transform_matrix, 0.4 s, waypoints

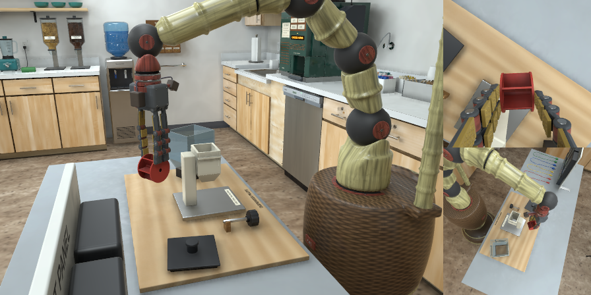R 680 8 187, 0 0 -100, 60 -80 0, 49. Camera 744 945 496, -24 -92 -31, -97 26 -1
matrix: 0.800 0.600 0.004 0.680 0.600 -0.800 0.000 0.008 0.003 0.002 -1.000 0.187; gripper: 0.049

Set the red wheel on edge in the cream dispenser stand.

matrix: 0.454 0.891 -0.001 0.620 0.891 -0.454 0.003 0.006 0.002 -0.002 -1.000 0.269; gripper: 0.042
